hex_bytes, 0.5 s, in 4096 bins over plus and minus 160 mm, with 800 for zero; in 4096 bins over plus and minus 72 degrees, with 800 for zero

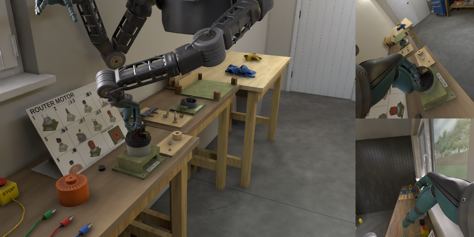R -405 123 1182, 22 62 -75, -74 -39 -54, 96, tips 15 -12 123, 21 106 124, 4 106 125, -13 107 122. L -173 524 1124, 0 100 0, -43 0 -90, 13, tips 15 -31 124, 23 -59 125, 6 -59 124, -10 -43 56. Base. Camera 1548, 0 40 92, 100 1 0

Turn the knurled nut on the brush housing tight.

8008008008008008000008008008008008008008008008008008008008058057F87F67FDB13FFC8008008008008008007F77F580E7FF7E97EC800800800
